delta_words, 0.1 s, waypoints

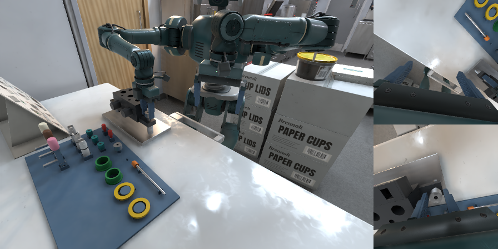R -146 388 643, -1 100 -1, 70 0 -72, 37. L 94 264 493, 0 100 0, -94 0 34, 110. Base. Camera 498, 1 56 83, 100 -2 0

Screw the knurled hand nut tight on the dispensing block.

R right 0 ccw 26 L away 1 B500500500
